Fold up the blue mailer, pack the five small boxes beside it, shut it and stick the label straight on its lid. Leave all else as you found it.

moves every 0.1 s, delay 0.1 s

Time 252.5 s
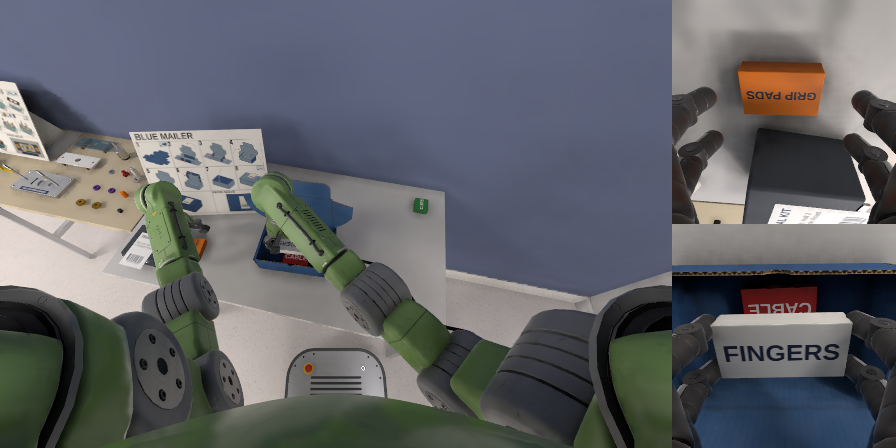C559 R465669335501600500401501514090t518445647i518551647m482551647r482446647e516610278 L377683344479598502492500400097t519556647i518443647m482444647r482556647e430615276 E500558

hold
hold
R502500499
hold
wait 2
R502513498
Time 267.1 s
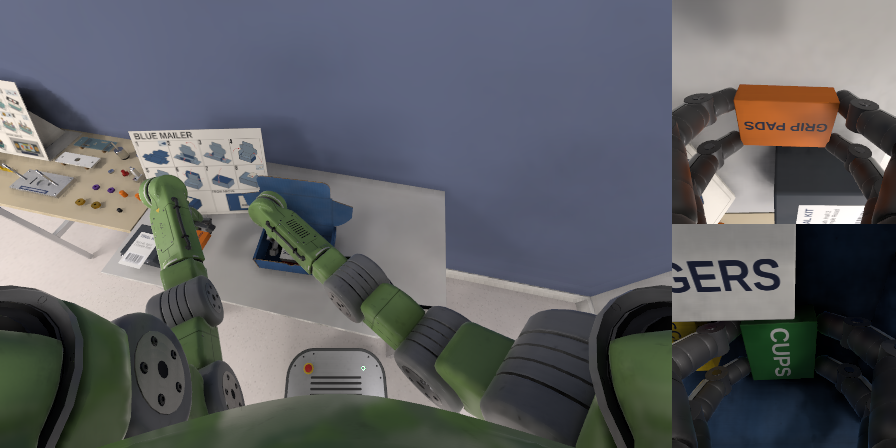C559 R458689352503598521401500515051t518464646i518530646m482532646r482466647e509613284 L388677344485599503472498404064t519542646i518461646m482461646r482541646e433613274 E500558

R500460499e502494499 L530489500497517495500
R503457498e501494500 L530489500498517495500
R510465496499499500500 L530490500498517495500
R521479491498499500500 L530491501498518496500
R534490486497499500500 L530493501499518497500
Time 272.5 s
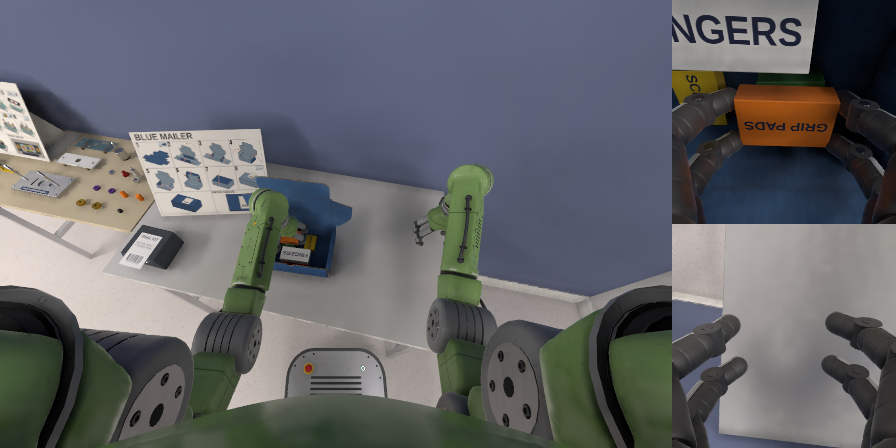C559 R573666340500600500400500500060t518462646i518538646m482538646r482462647e554620267 L459685353503598521401500514066t519543646i518460646m482460647r482542646e450622262 E500558

L499498499t500502500i500498500m500498500r500501500
L500495499t500502500i500498500m500498500r500502500
L500482499t500505500i500493500m500493500r500505500
L500469499r500505500
L500463499t500502500
L500466499r500501500
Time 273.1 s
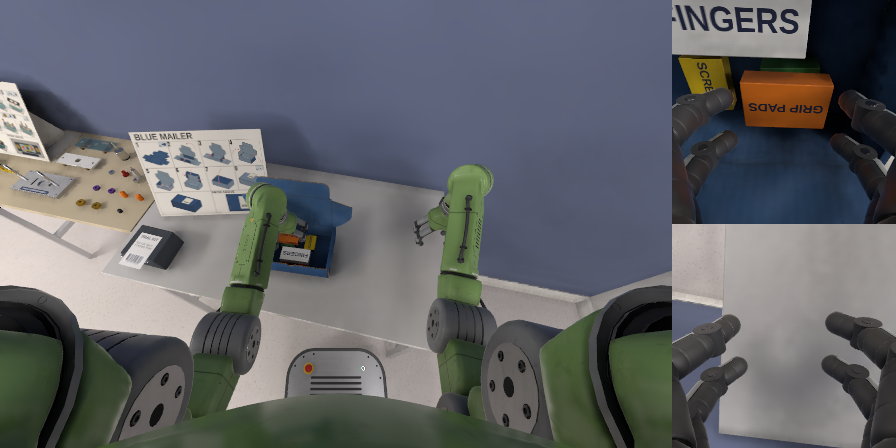C559 R573666340500600500400500500060t518462646i518538646m482538646r482462647e554620266 L459678352503598521401500514077t519548647i518454646m482454647r482547646e450620262 E500558

L500479499
hold
hold
hold
hold
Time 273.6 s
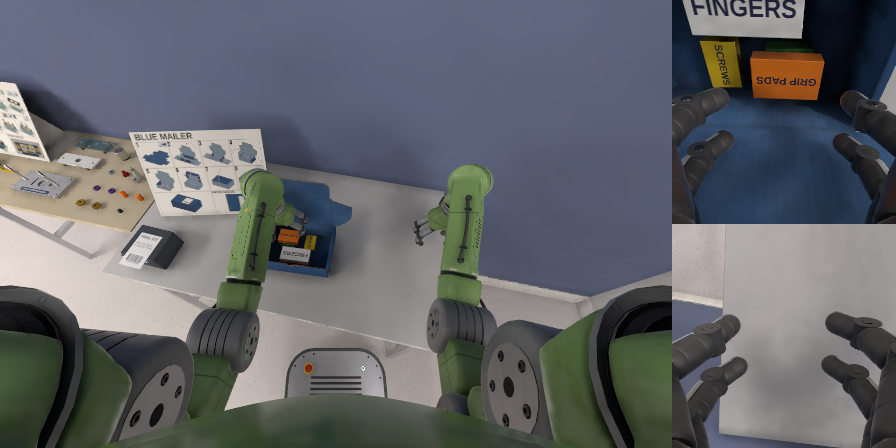C559 R573666340500600500400500500060t518462646i518538646m482538646r482462647e554620267 L459668352503598521401500514079t519548646i518452646m482452647r482548646e450617263 E500558

B497506497
B491517493
B485529489
B480539485
B476548481
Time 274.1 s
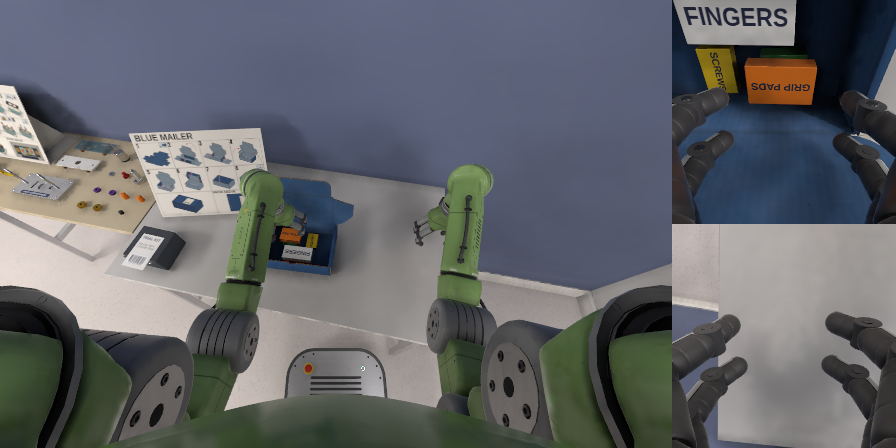C559 R571667339499600500400499500060t518462646i518538646m482538646r482462647e551619265 L458669351502598521401499514079t519548646i518452646m482452647r482548646e447617261 E500558

L496499498 B473553479
B472555479
B473553479
B476549480
B479543483
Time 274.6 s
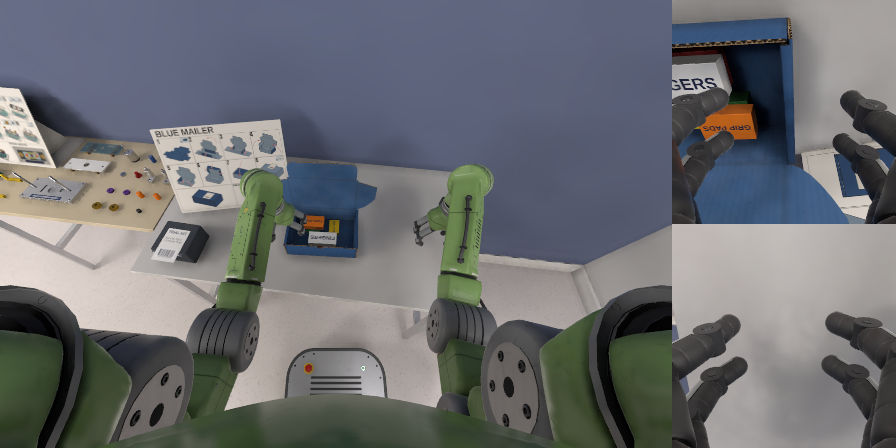C558 R573666340500600500400500500060t518462646i518538646m482538646r482462647e552620265 L459668353503598521401500514079t519548646i518452646m482452647r482548646e449617263 E500558

B483534487
B488523491
B494511495
hold
hold
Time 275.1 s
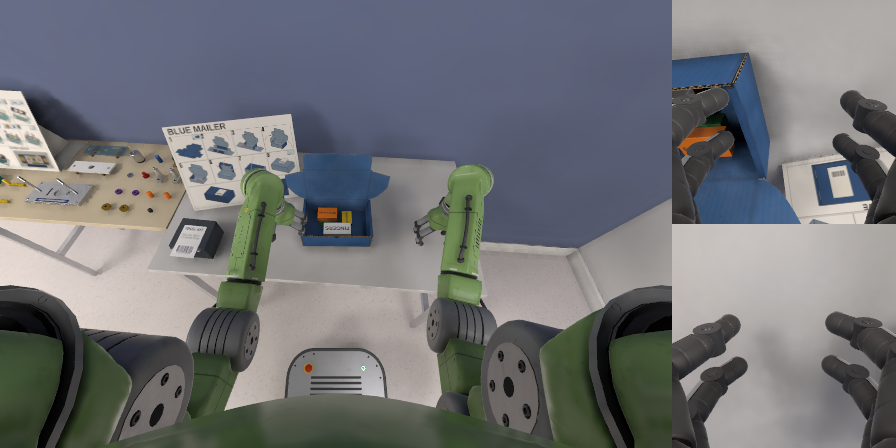C558 R574666340501600501400501500060t518462646i518538646m482538646r482462647e556620268 L460669353504598521401501515079t519548646i518452646m482452647r482548646e453617264 E500558

hold
hold
hold
hold
hold
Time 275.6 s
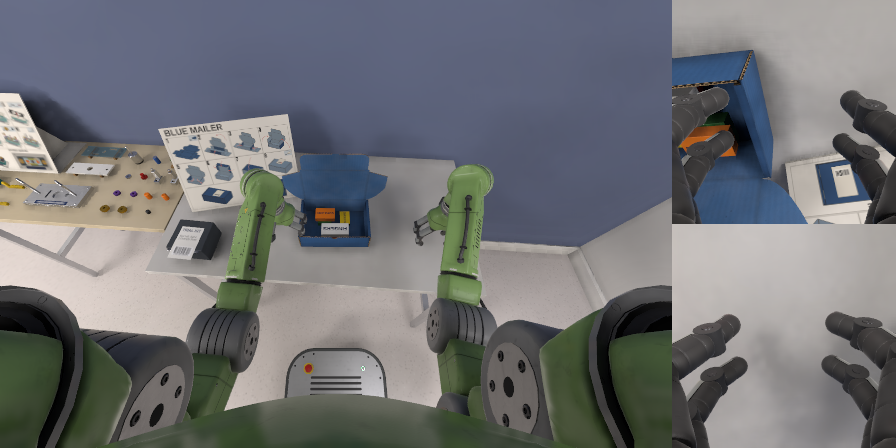C559 R572667340500600500400500500060t518462646i518538646m482538646r482462647e553620266 L459669352503598521401500514079t519548646i518452646m482452647r482548646e450617262 E500558

hold
hold
R492493504501495500500t500504500i500496500m500496500r500504500 L499495501501505500500t500496500i500505500m500504500r500496500
R483485509501489499500t500509500i500491500m500491500r500510500 L497490502503511499500t500490500i500510500m500510500r500490500
R477481512501485498500t500512500i500488500m500488500r500512500 L495486503504514499500t500488500i500513500m500512500r500487500
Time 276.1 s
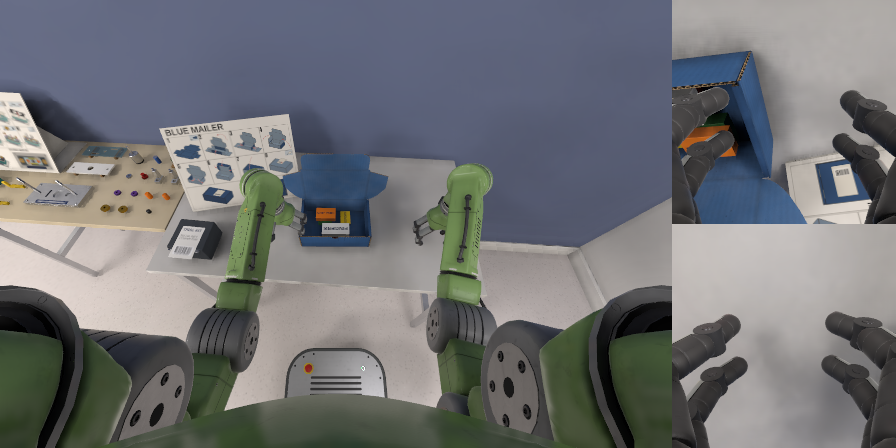C559 R571665341500600501400500497059t518462646i518537646m482537646r482462647e553619267 L459668353504598521402500518078t519547647i518453646m482453647r482547646e450617263 E500558

R473479513502483498500t500502500i500497500m500497500r500503500 L493484504504515499500t500489500i500512500m500512500r500488500
R472478514502482498500t500506499i500491498m500490498r500509498 L494484505504516499500t500489500i500512500m500512500r500488500
R473479515502482498500t500504500i500497500m500497500r500503500 L495484506504517499500t500499500i500501500m500502500r500499500
R474479515502483499500t500504499i500495499m500495499r500506499 L495484505504517499500t500495499i500507499m500508499r500492499
R474478515502483499500t500508498i500489497m500489497r500512497 L495484505504517498500t500498500i500502500m500502500r500498500
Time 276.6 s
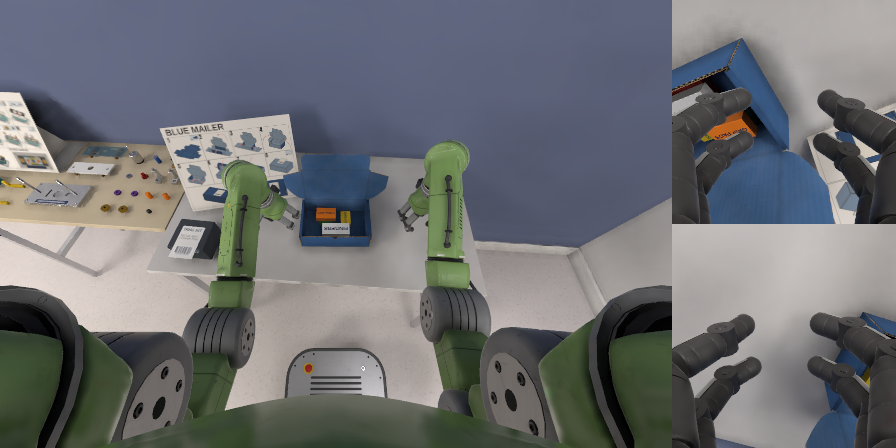C559 R559655348503600504405504469038t518472646i518527646m482526646r482474646e550615273 L457661355512596526409500543047t519531647i518469646m482468647r482532646e449616264 E500558

R474478514502482498500t500501500i500499500m500499500r500501500 L495484505504516498500t500495500i500504500m500505500r500495500
R473478514502482498500t500505500i500494499m500494499r500506499 L495485505504516499500t500499500i500500501m500500501r500500501
R473478514502482499500t500497501i500506502m500506502r500493502 L494484505504517499500t500495499i500508499m500509498r500492499
R473478514502482499500t500497501e490483513 L494484505504517499500t500498500i500501500m500502500r500498500
R472479513502483498500i500505502e489482513 L495484505504516499500t500497500i500505499m500505499r500495499e495495513
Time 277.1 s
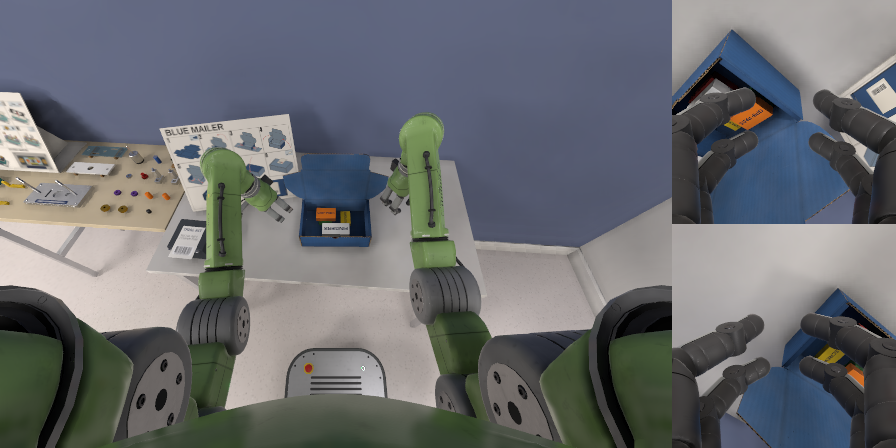C559 R543643358505599509423509437025t518479646i518520645m482520645r482481645e545609280 L454651359524593527430497571039t519528646i518473646m482473647r482527647e446614268 E500558

R471479512502483498500 L495485504504516499500t500500501i500499501m500498501r500501501
R470479511502482499500 L495485504504517499500
R470477511502482499500 L495483505504516499500
R469478510502483499500 L496484505504516499500r500501500
R469479509503483499500 L495484505504517499500
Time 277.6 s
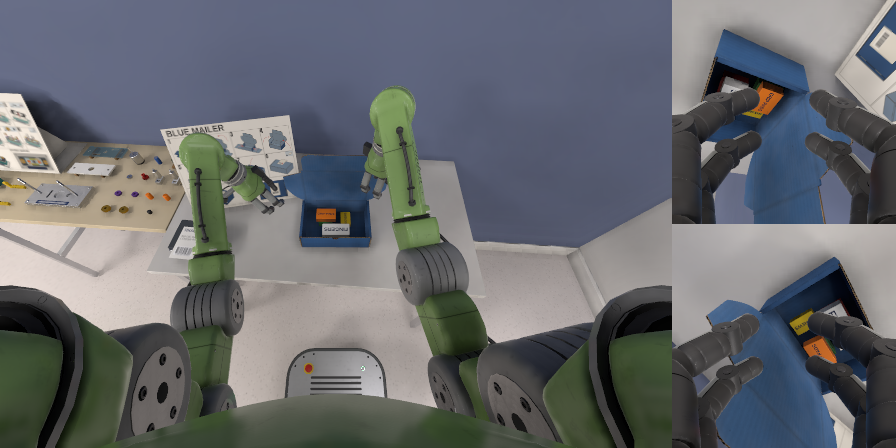C559 R527632365504599514449514415034t518475646i518525647m482525646r482475646e538602287 L452644362534591525456492589035t519526647i518474647m482475647r482525647e443611274 E500558

R468479509503482498500 L495484505504517499500
R468478510502482498500 L496484505504516499500
R469478510502483499500 L496484507504516499500
R470479510502483499500 L496485510503516499500
R473483512502484499500 L496487520503513499500
